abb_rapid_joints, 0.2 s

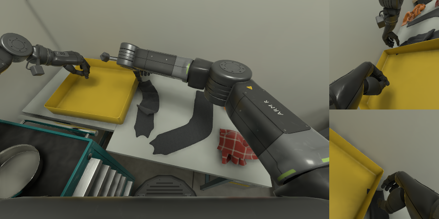R joints 79 -8 -88 60 39 -80 82, 578 112 62, 4 -1 -100, 99 -17 4, 30, tips 15 25 124, 21 70 125, 4 71 125, -13 71 122, -27 74 109. L joints 74 66 -75 82 112 -53 -49, 539 351 104, 14 -7 -99, -59 79 -14, 0, tips 14 -55 119, 21 -47 124, 4 -50 125, -12 -51 121, -27 -53 109. Torso joints 332. Base. Head 0 55. Camera 73 4 532, 56 0 -83, 0 -100 0
T_ROB_R: MoveAbsJ [79.4,-7.9,-87.6,60.0,39.0,-80.4,81.6], vmax, fine, tool0;
T_ROB_R: g_MoveTo 30.1;
T_ROB_R: Set_thumb [15.1,25.5,123.9];
T_ROB_R: Set_index [21.2,70.3,125.3];
T_ROB_R: Set_middle [4.1,70.8,125.0];
T_ROB_R: Set_ring [-12.5,71.2,121.8];
T_ROB_R: Set_little [-27.3,73.8,109.5];
T_ROB_L: MoveAbsJ [74.2,65.5,-74.8,81.6,112.5,-52.6,-49.4], vmax, fine, tool0;
T_ROB_L: g_MoveTo 0.0;
T_ROB_L: Set_thumb [13.7,-54.7,119.2];
T_ROB_L: Set_index [21.2,-47.2,124.2];
T_ROB_L: Set_middle [3.8,-50.1,125.1];
T_ROB_L: Set_ring [-12.1,-51.4,121.4];
T_ROB_L: Set_little [-27.3,-52.7,109.4];
Set_torso [332.4];
Set_base [0.0,0.0,0.0];
Set_head [0.0,55.0];

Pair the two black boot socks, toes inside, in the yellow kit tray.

T_ROB_R: MoveAbsJ [77.8,-9.2,-88.4,57.5,37.7,-78.5,82.1], vmax, fine, tool0;
T_ROB_R: g_MoveTo 31.6;
T_ROB_R: Set_thumb [15.1,23.6,124.2];
T_ROB_R: Set_index [21.2,69.9,125.3];
T_ROB_R: Set_middle [4.1,70.9,125.5];
T_ROB_R: Set_ring [-12.5,71.1,121.8];
T_ROB_R: Set_little [-27.4,73.3,109.5];
T_ROB_L: MoveAbsJ [74.1,65.5,-74.9,81.6,112.5,-52.6,-49.5], vmax, fine, tool0;
T_ROB_L: Set_thumb [18.3,-71.0,109.9];
T_ROB_L: Set_index [19.1,-34.2,118.2];
T_ROB_L: Set_middle [4.5,-42.2,120.7];
T_ROB_L: Set_ring [-12.1,-51.9,121.4];
T_ROB_L: Set_little [-27.3,-53.4,109.4];
Set_base [-0.1,0.0,0.0];
